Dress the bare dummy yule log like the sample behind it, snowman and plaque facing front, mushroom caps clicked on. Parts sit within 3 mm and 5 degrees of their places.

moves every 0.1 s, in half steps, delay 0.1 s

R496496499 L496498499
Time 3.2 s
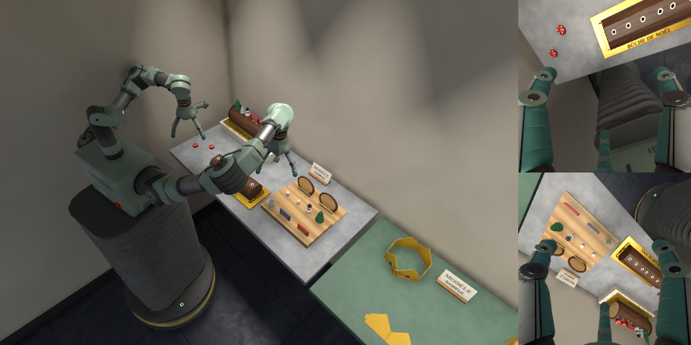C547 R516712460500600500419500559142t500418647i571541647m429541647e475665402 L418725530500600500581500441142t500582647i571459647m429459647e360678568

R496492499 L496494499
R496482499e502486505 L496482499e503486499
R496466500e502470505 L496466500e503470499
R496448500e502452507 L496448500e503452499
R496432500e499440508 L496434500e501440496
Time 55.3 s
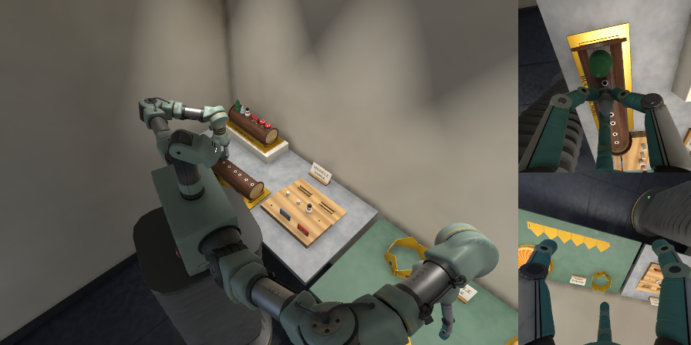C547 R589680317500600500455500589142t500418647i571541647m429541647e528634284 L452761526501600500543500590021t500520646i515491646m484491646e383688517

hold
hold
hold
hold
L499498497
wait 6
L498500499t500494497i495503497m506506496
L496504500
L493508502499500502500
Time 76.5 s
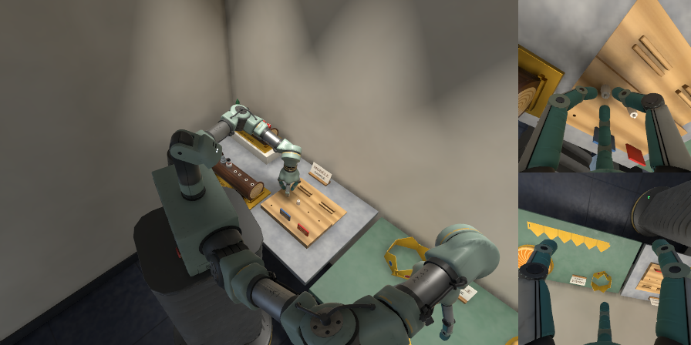C547 R590680317500600500455500589142t500418647i571541647m429541647e528634284 L532780484500600500593500537026t500521647i518490647m482490647e474698518

L497524501t500495500i495503500m506503499
L497512501t500495500i495503500m506503499
Lt500495500i495503500m506503500
Lt500500499i495503500m501501500
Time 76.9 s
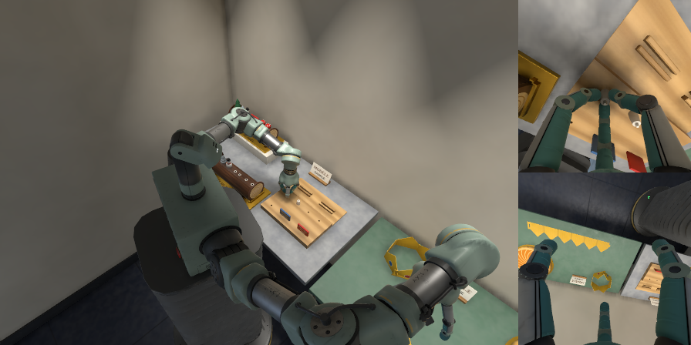C547 R590680317500600500455500589142t500418647i571541647m429541647e528634284 L532784484500600500593500537013t500515647i512493647m488493647e474701517

Lt500497499i497502498m503503498
Lt500493497i492504495m508505495
Lt500489495i489506492m513508492
Lt500488494i488507492m514508491
Lt500491496i490506494m512508493
Lt500493497i492505496m510506495
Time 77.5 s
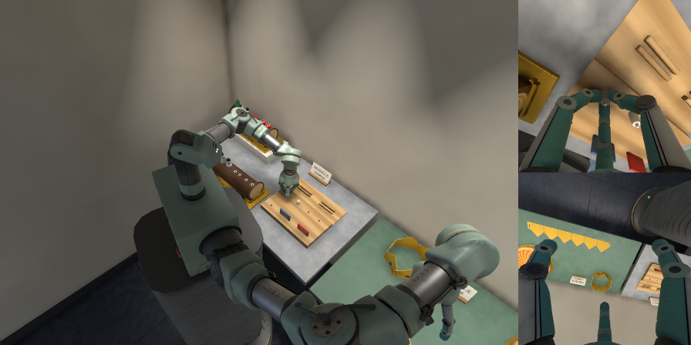C547 R590680317500600500455500589142t500418647i571541647m429541647e528634284 L532784484500600500593500537010t500514647i510494646m489493647e474702517

hold
L497490501e504490500
L497476501m510507494e504480501
L496452500
L491424501500502500500
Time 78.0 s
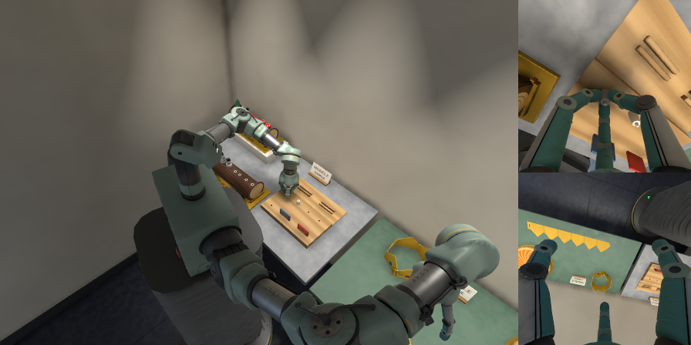C547 R590680317500600500455500589142t500418647i571541647m429541647e528634284 L532783484500600500593500537010t500514647i511494647m489493647e474700517

L471398502498504499500
L438382507498506499500
L398384511500508500500
L365400514500510500500
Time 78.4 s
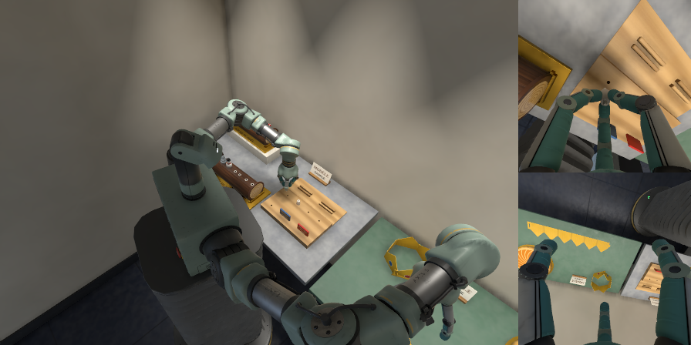C547 R590680317500600500455500589142t500418647i571541647m429541647e528634284 L529770484500600500593500536010t500514647i511494647m489493647e470692521

L344426517500512500500t500491495i489506494m511508493
L334452517499512502500t500490495i488506493m513509492
L342482516499512502500t500489495i488507493
L372508512499510502500
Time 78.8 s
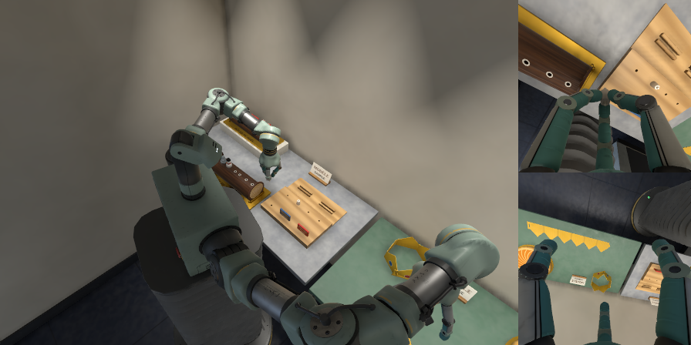C547 R589680317500600500455500589142t500418647i571541647m429541647e528634284 L506756487501600500595499530010t500514646i511494646m489493647e450684528

L410526507499508502500
L452530503t500493497i492505496m509507495
L478526500
L494516500
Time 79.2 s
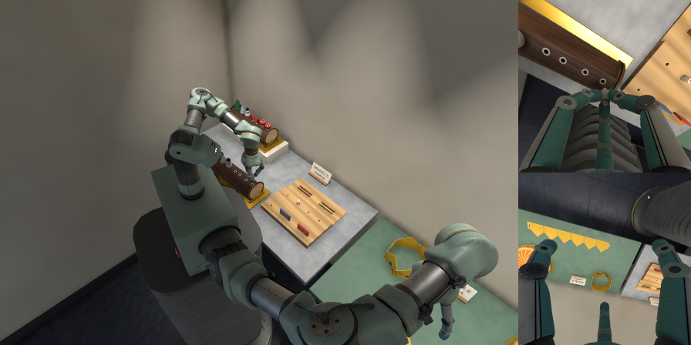C547 R589680317500600500455500589142t500418647i571541647m429541647e528634284 L489758489500600500597500526010t500514647i511494646m489493647e434685530

Lt500492496m510507494
L498502499
hold
hold
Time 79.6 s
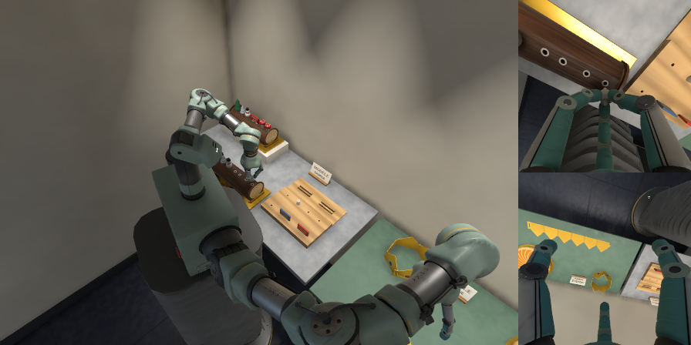C547 R590680317500600500455500589142t500418647i571541647m429541647e528634284 L489761489500600500597500525010t500514647i511494647m489493647e434686530

hold
hold
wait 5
L498498499
hold
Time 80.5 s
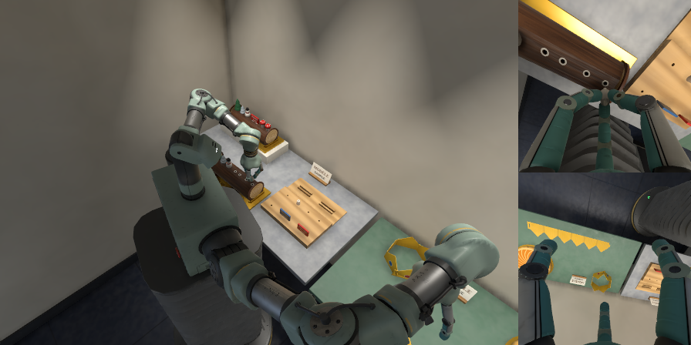C547 R589680317500600500455500589142t500418647i571541647m429541647e528634284 L489761489500600500597500525010t500514647i511494647m489493647e434686530

hold
L498502499
L497506501
L499510502
L499512502
L499512502
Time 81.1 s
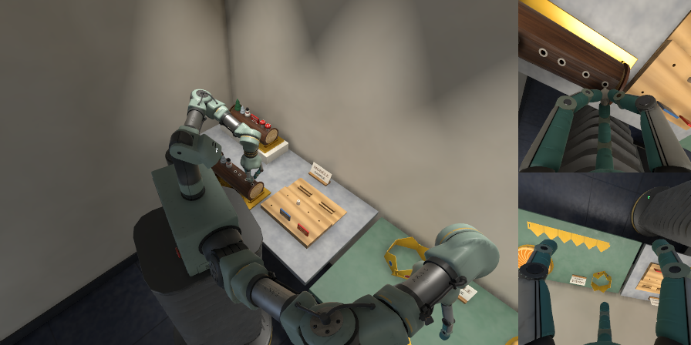C547 R590680317500600500455500589142t500418647i571541647m429541647e528634284 L489762489500600500597500525010t500514647i511494647m489493647e434687530

L497514501
L498514499
L498512499
L498508499
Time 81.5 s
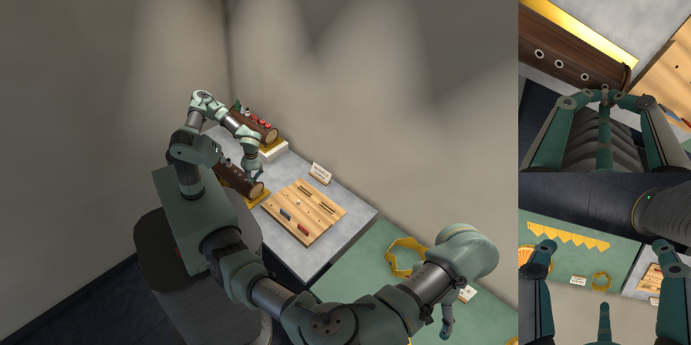C547 R590680317500600500455500589142t500418647i571541647m429541647e528634284 L489765489500600500597500525010t500514647i511494647m489493647e434688530

L497506501
L496506500
L496508499
L496512499
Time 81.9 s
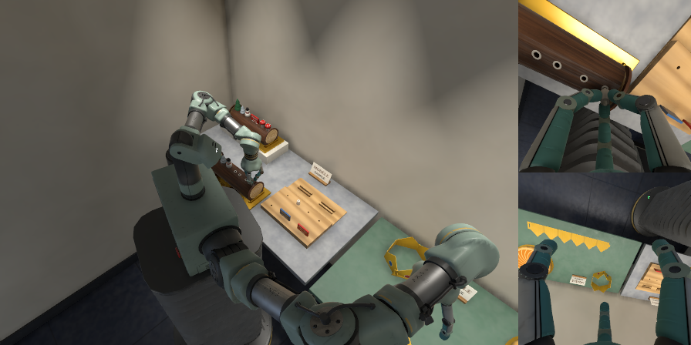C547 R590680317500600500455500589142t500418647i571541647m429541647e528634284 L489766489500600500597500525010t500514647i511494647m489493647e435689530

L498514499
L498514499
L498512499
L498510499
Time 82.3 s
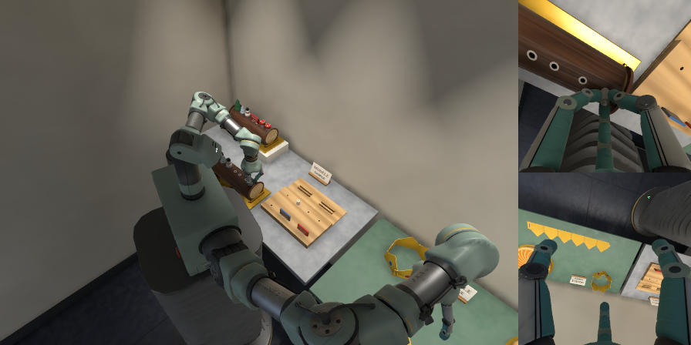C547 R590680317500600500455500589142t500418647i571541647m429541647e528634284 L489768489500600500597500525010t500514647i511494647m489493647e435690530

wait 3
Lt500494497i493503496m508506495
L498498499t500498499i498501499m503502499
Lt500501500i501500500m499500500
L498494499t500502500i502499500m498499500
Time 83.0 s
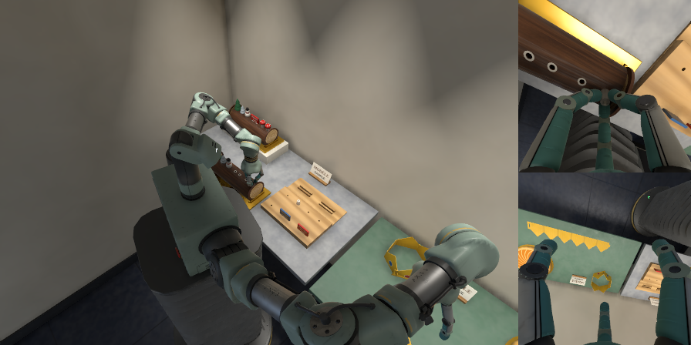C547 R589680317500600500455500589142t500418647i571541647m429541647e528634284 L489770489500600500597500525012t500515647i512493647m489493647e435691530

L498476499t500503500i503498500m497498500e499484502
L495454502t500500499i499500500m500500499e493472502
L484428520t500504500i504497500m496498500
L469414542t500512500i511494500m489494500
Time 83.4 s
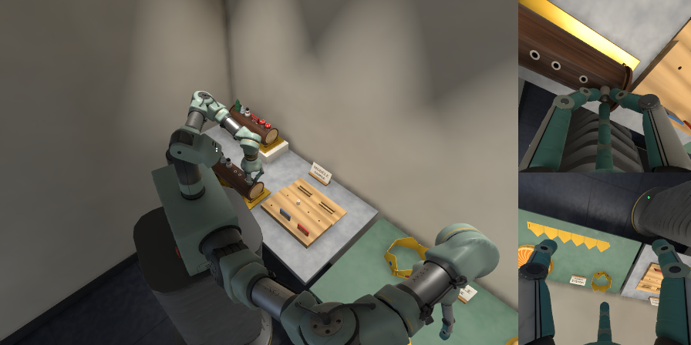C547 R590680317500600500455500589142t500418647i571541647m429541647e528634284 L489765489500600500597500525016t500517646i513492647m487492647e435689530

L446416576i512493500m488494500
L427430605
L413450625i504498500m496498500
L405466635
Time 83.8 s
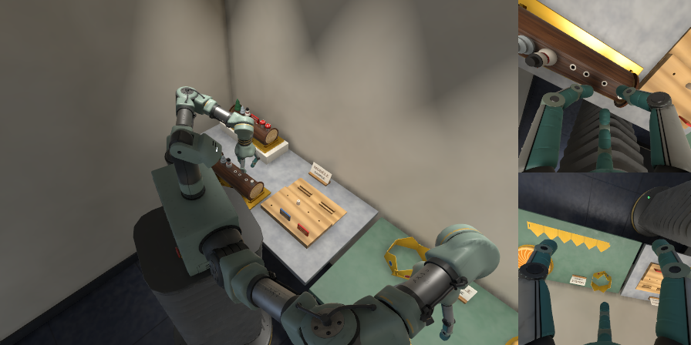C547 R590680317500600500455500589142t500418647i571541647m429541647e528634284 L481753502500600500597500525041t500528647i525486647m475486647e420683530

L403482641
L403494641500502500500
L403504641e410524462
L403512641e430522465
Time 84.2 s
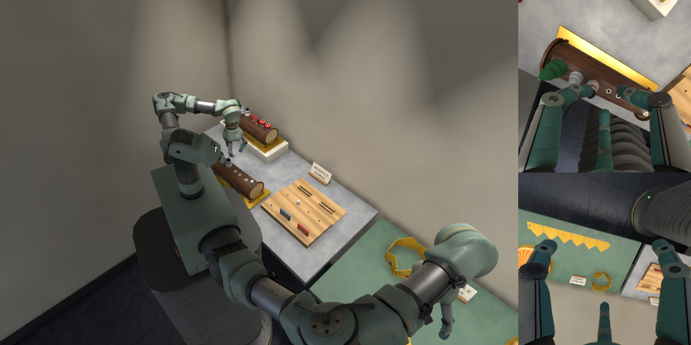C547 R589680317500600500455500589142t500418647i571541647m429541647e528634284 L466750524500600499597500525042t500529647i525486647m475486647e397685524

L403520639e446520473
L403528639502502501500e463514480
L405538635
L405548633
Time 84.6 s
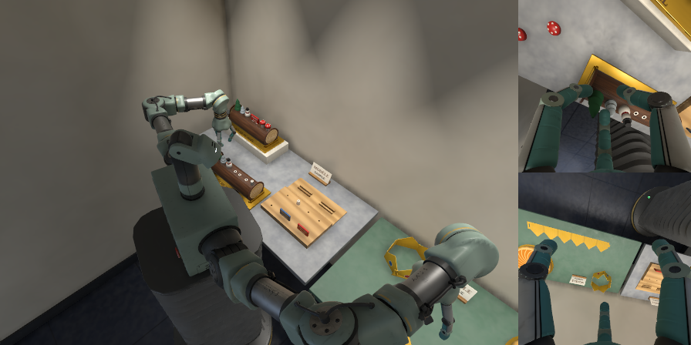C547 R589680317500600500455500589142t500418647i571541647m429541647e528634284 L451754547501600499597500525042t500529647i525486647m475486647e387689519

L409562628
L413574623
L422592612503502499500
L432604596
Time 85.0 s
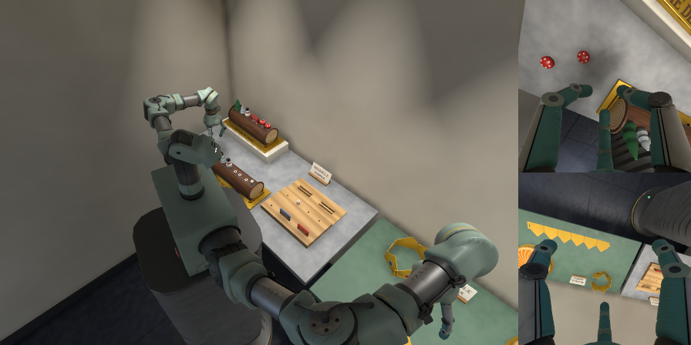C547 R589680317500600500455500589142t500418647i571541647m429541647e528634284 L437765568500600498597500524042t500529647i525486647m475486647e387689520

L450606571504502500500
L468596546
L483572523
L493548508
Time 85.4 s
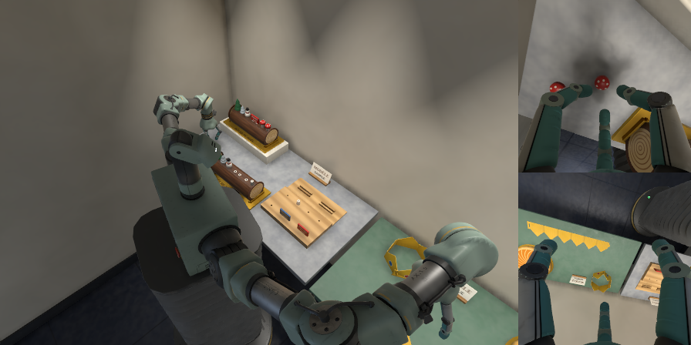C547 R589680318500600500455500589142t500418647i571541647m429541647e528634284 L429782579501600499597500523042t500529647i525486647m475486647e398690524

L497524501
L499512497
hold
hold
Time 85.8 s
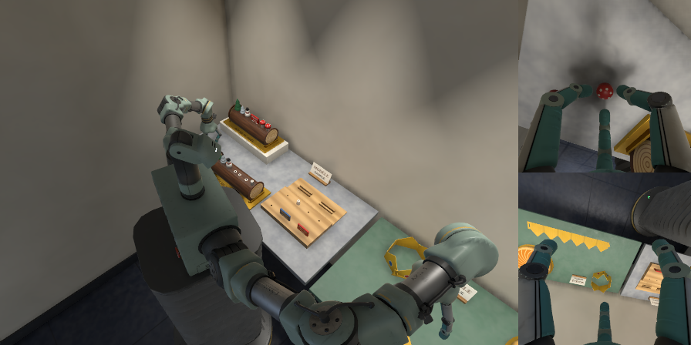C547 R589680317500600500455500589142t500418647i571541647m429541647e528634284 L429787580501600500597499523042t500529647i525486647m475486647e402691525

hold
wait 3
L500496496
hold
hold
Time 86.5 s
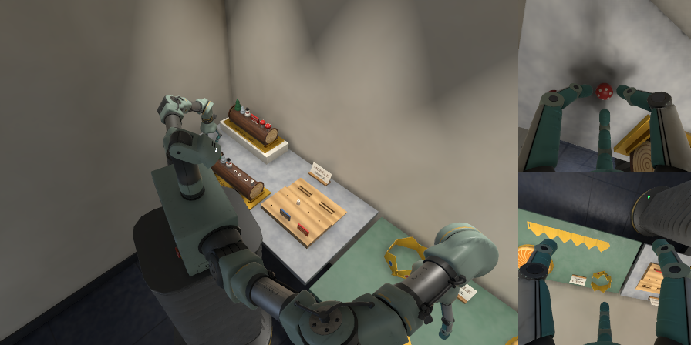C547 R589680317500600500455500589142t500418647i571541647m429541647e528634284 L429787580501600500597499523042t500529647i525486647m475486647e402691526

hold
L500500496
L498506495
L496514492
L496520492499500502500
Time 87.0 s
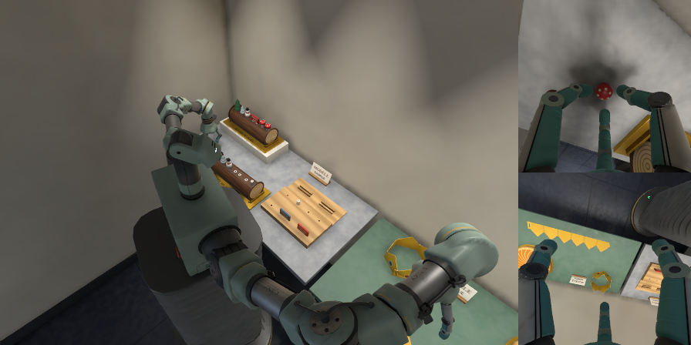C547 R589680317500600500455500589142t500418647i571541647m429541647e528634284 L429788579501600500597499523042t500529647i525486647m475486647e402691525

L496526494
L497526497t500496500i496502500m504502500
L497522497t500495500i495503500m505503500
L499516497t500495500
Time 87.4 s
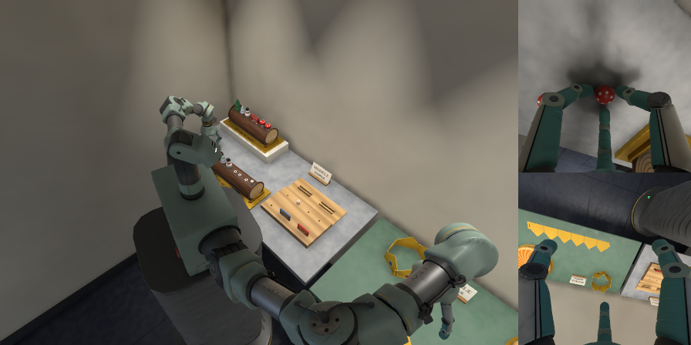C547 R589680317500600500455500589142t500418647i571541647m429541647e528634284 L428792579500600499597500523038t500527647i524487647m476487647e404693526

Lt500495500i495503500m505503500
Lt500495500i495503500m505503500
Lt500498500
Lt500498499i496502498m504502498
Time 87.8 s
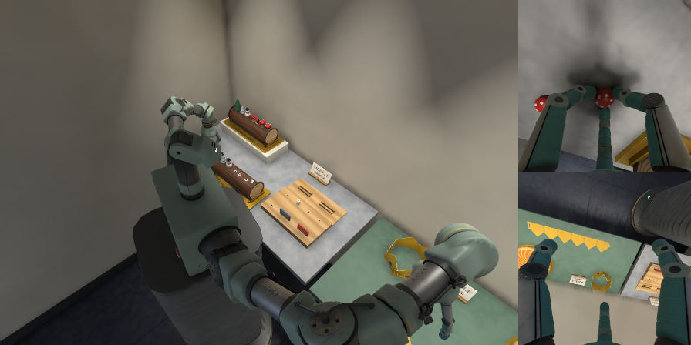C547 R589680317500600500455500589142t500418647i571541647m429541647e528634284 L428793579500600500597500523029t500522647i520489647m480489647e405694526

Lt500494497i492504496m507504496
Lt500491496i488506494m511506494
hold
Lm511506495
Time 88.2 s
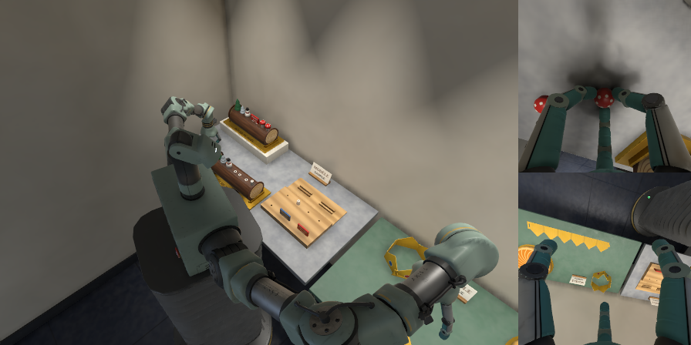C547 R589680317500600500455500589142t500418647i571541647m429541647e528634284 L428793579500600500597500523027t500521646i519489646m481489646e405694526

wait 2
L499486497
L500466496
L503436491
L511408481
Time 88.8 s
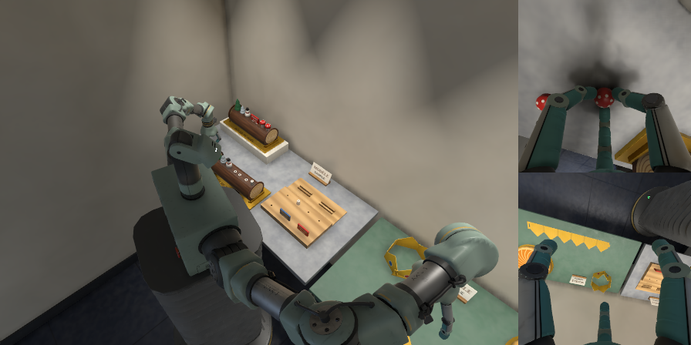C547 R589680318500600500455500589142t500418647i571541647m429541647e528634284 L428791579500600500597500523027t500521646i519489646m481489646e404693526

L526386459
L542372434
L557374410
L569384396502498501500
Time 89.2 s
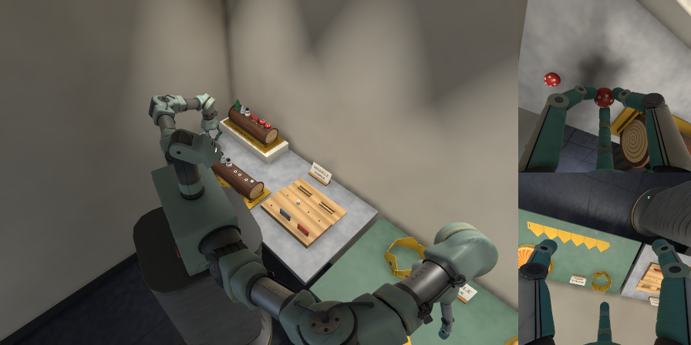C547 R589680317500600500455500589142t500418647i571541647m429541647e528634284 L433774572500600499597500523027t500521646i519489646m481489646e393689522

L578400382
L584416373
L588430366
L590440363
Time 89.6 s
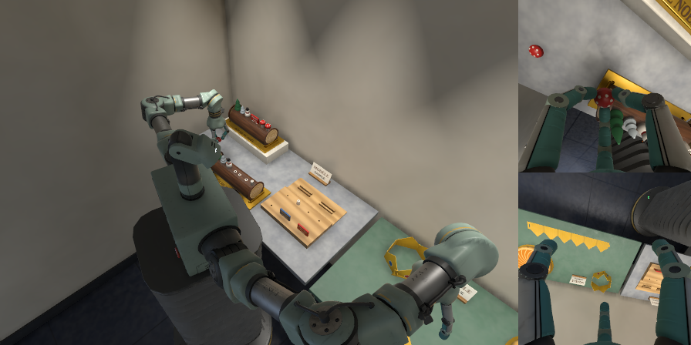C547 R589680317500600500455500589142t500418647i571541647m429541647e528634284 L446758553500600501597500524027t500521646i519489646m481489646e385688518

L593450360498498499500
L594458358
L594466356
L594474356
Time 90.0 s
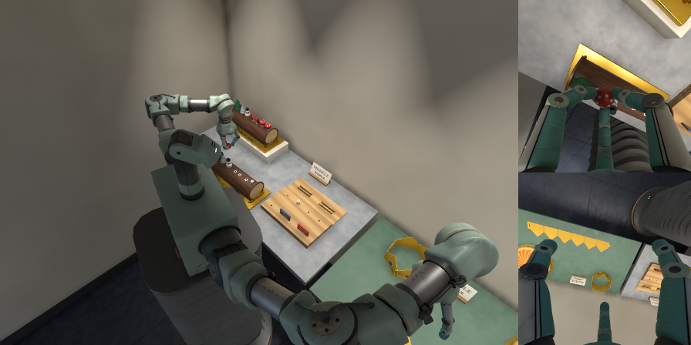C547 R589680317500600500455500589142t500418647i571541647m429541647e528634284 L461750531500600501597500525027t500521646i519489646m481489646e390687521

Re503498503 L594484356e613484540
L594494356
L592506357500498500500
L587522364
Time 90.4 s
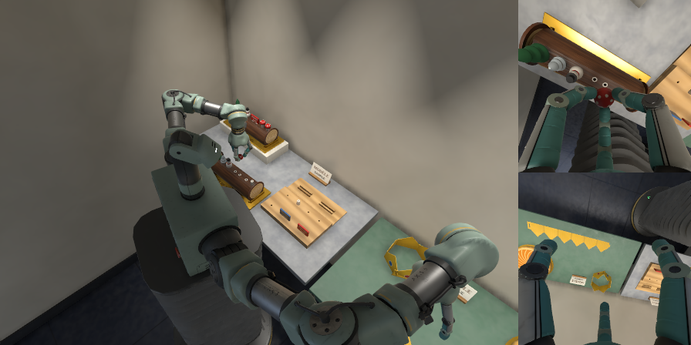C547 R589680317500600500455500589142t500418647i571541647m429541647e528634284 L477748508500600501597500525027t500521646i519489646m481489646e407685527

L572540386
L553552415
L530550449
L511538476
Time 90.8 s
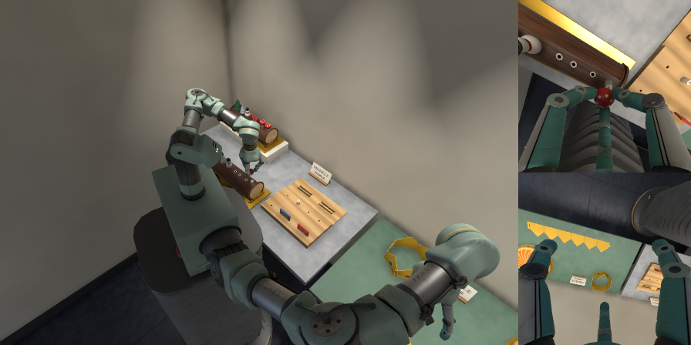C547 R590680317500600500455500589142t500418647i571541647m429541647e528634284 L489755491499600501597500525027t500521646i519489646m481489646e430686530

L501524492499500497500
hold
hold
L497500501
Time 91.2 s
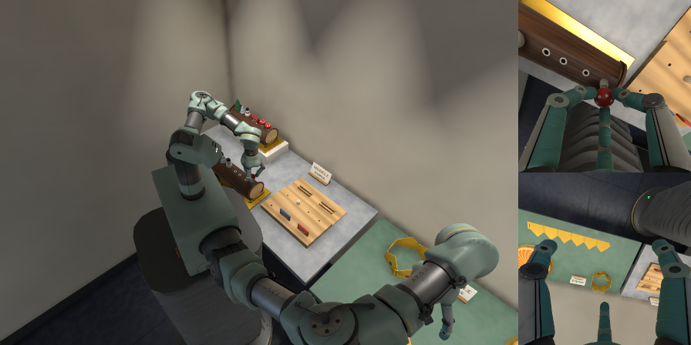C547 R589680317500600500455500589142t500418647i571541647m429541647e528634284 L489759489500600500597500525027t500521646i519489646m481489646e434689530

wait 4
L498498499
hold
hold
hold
Li490507495m510507495
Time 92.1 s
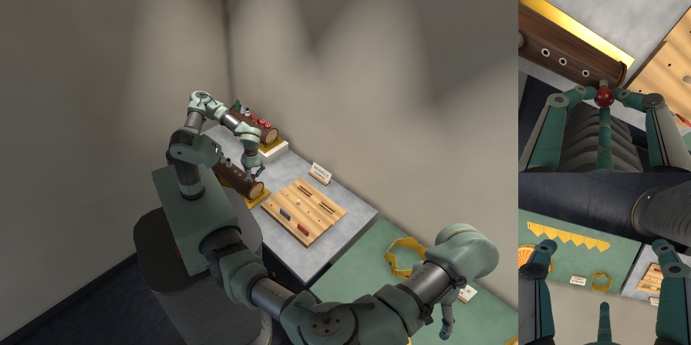C547 R589680317500600500455500589142t500418647i571541647m429541647e528634284 L490759489500600500597500525027t500521646i519489646m481489646e434689530

L496500500
L495500502
hold
hold
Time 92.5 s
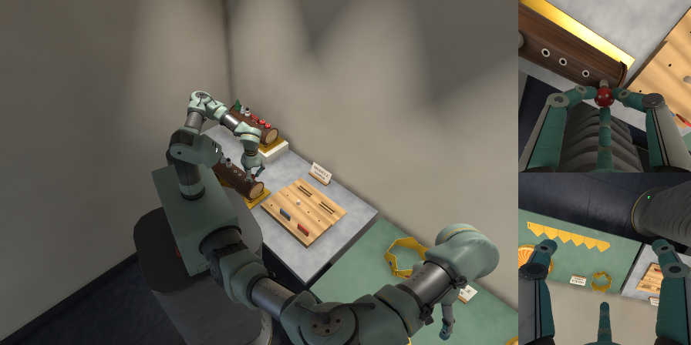C547 R590680317500600500455500589142t500418647i571541647m429541647e528634284 L489759489500600500597500525027t500521646i519490646m481490646e433689530

hold
L498498499
hold
L498500499
L498506499
L498510499
L499512497
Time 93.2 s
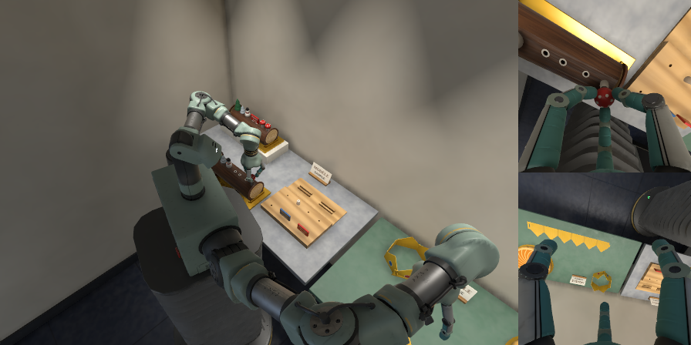C547 R590680317500600500455500589142t500418647i571541647m429541647e528634284 L489760489500600500597500525027t500521646i519490646m481490646e433689530

L499512497
L498514499
L496514499
L496512500
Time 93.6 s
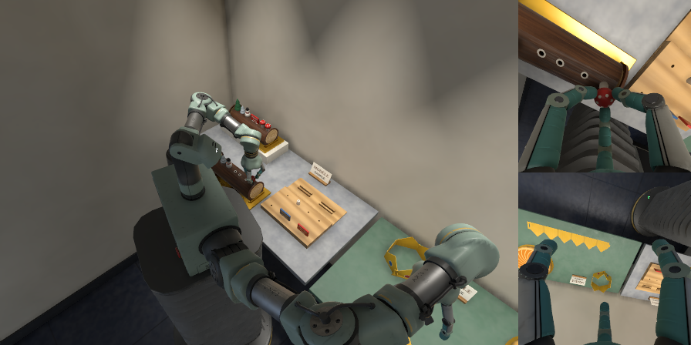C547 R590680317500600500455500589142t500418647i571541647m429541647e528634284 L490762489500600500597500525027t500521646i519490646m481490646e434690530

L498510499
L498508499
L498506499
L498504499
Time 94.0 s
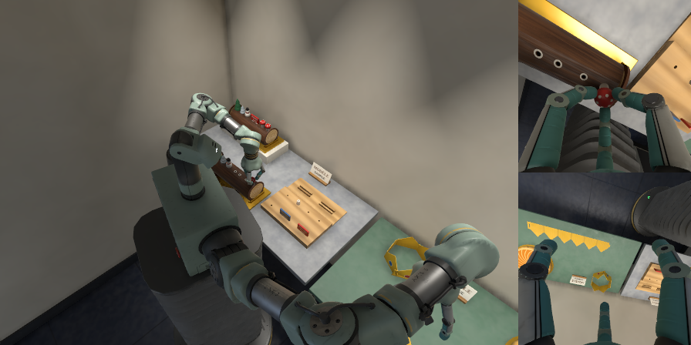C547 R589680317500600500455500589142t500418647i571541647m429541647e528634284 L489764489500600500597500525027t500521646i519490646m481490646e434691530

hold
Li489505495
hold
hold
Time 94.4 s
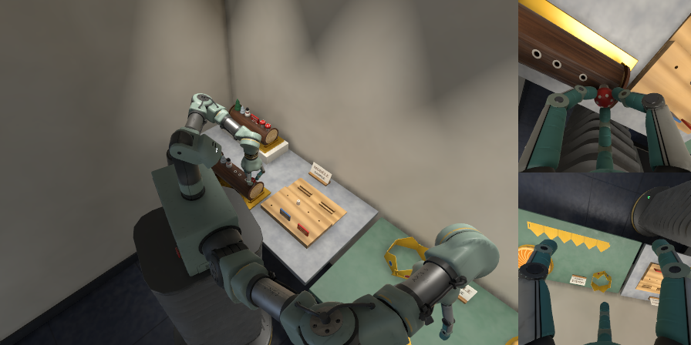C547 R590680317500600500455500589142t500418647i571541647m429541647e528634284 L489765489500600500597500525027t500521646i519490646m481490646e434692530

L497500501t500483492i479512488m521512488
L497504501t500472483i467519475m533519475
L497508501t500466478i461523466m539522466
L496510499t500469480i463522469m538521469
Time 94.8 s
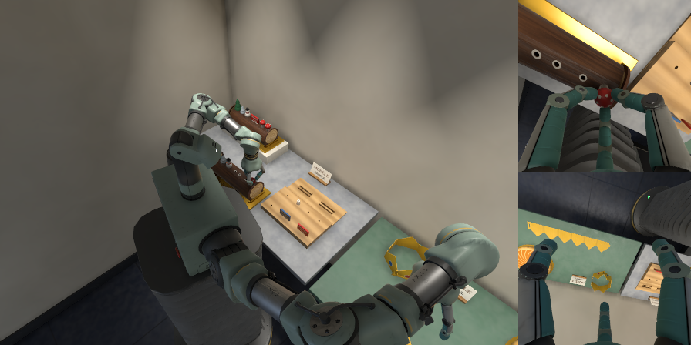C547 R589680317500600500455500589142t500418647i571541647m429541647e528634284 L490765489500600500597500525023t500519645i518490645m482491645e434692530

L496514499t500474484i466520474m533519474
L496518499t500478488i470517479m529517480
L496522500t500482491i474515484m525515485
L496524500t500485493i478512488m521512488
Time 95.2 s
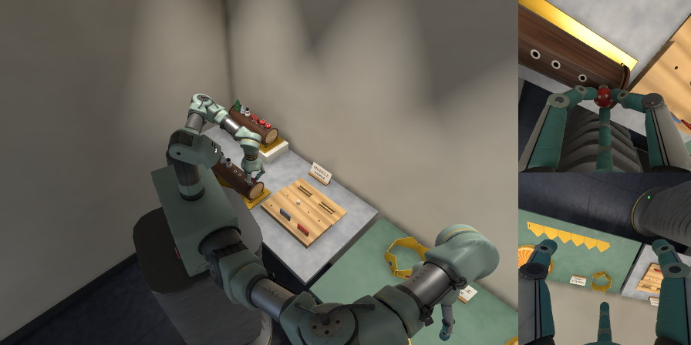C547 R589680317500600500455500589142t500418647i571541647m429541647e528634284 L490766489501600501597499526023t500518645i518490645m483490645e434692530

L496524500t500489495i482510491m517509491
L497498501
Lt500487494i481511490m519510490
Lt500486494i480511490m519511490
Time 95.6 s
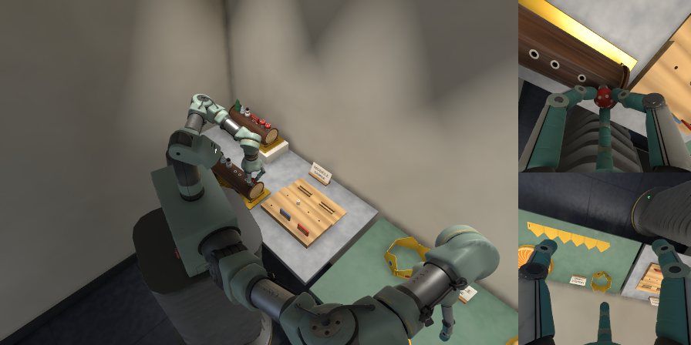C547 R589680317500600500455500589142t500418647i571541647m429541647e528634284 L490766489501600501597499526025t500519645i519490646m482490645e434692530

Lt500486494i480511489m520511489
Lt500488495i482510491m517510491
Lt500492498i487507495m512507495
L496500499t500497499i493504498m506503498
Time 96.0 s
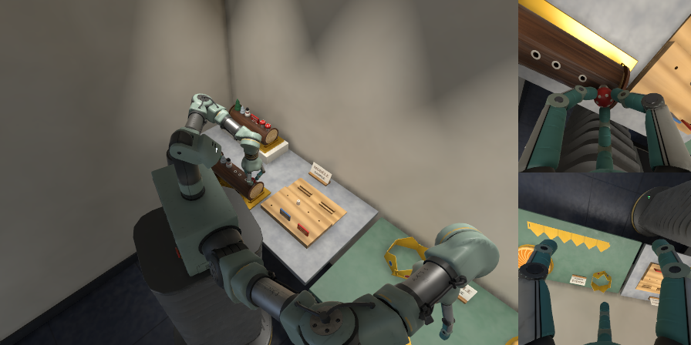C547 R589680317500600500455500589142t500418647i571541647m429541647e528634284 L490765489500600500597500525024t500519645i518490646m482490645e434692530

L496498499
L496498500t500498499i496502499m503502499
L496496500t500499500i499500500m501500500
Lt500501500i500500499m499500500
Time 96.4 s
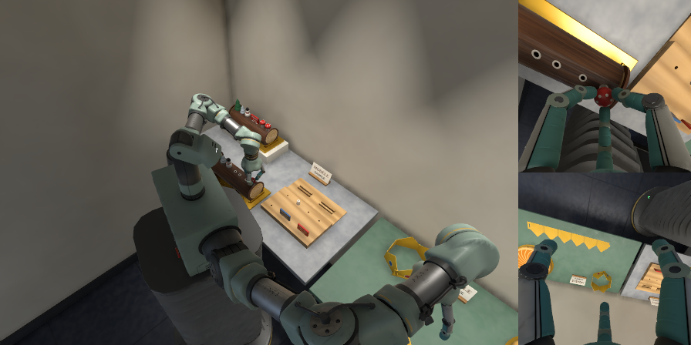C547 R590680317500600500455500589142t500418647i571541647m429541647e528634284 L490765489500600501597500525027t500521646i519490647m482490646e434692530

Lt500502499i502499499m498499499
L496490499t500503499i503498499m497498499
L498474499t500506500i504497500m496497500
L508460495t500498500i495502499m504502499
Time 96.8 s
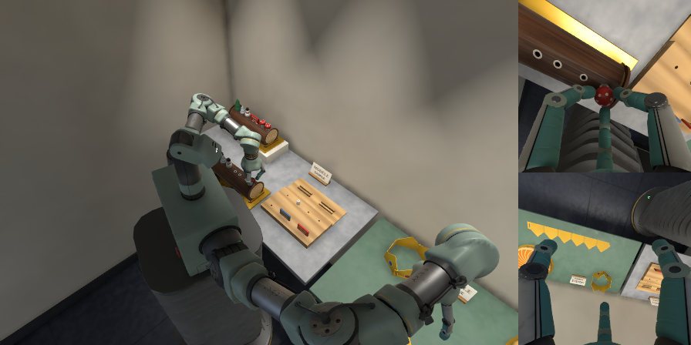C547 R590680317500600500455500589142t500418647i571541647m429541647e528634284 L489765489500600500597500525032t500523645i522488646m479488645e434692530

L532454488t500482493i477513489m523513489
L563458479499502502500t500497501i497501501m502501501
L600468467t500497500i495503499m504503499
L627484458499504502500t500507504i509495505m491495505
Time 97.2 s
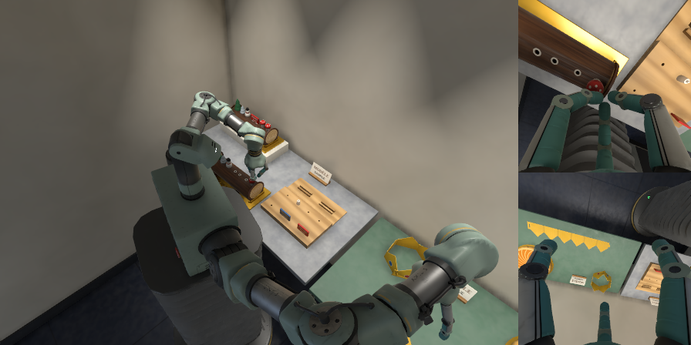C547 R589680317500600500455500589142t500418647i571541647m429541647e528634284 L495758487500600500597500525013t500516644i512493643m489493643e438689530

L644498451
L647510448498504499500
L647522448499504497500
L642536451
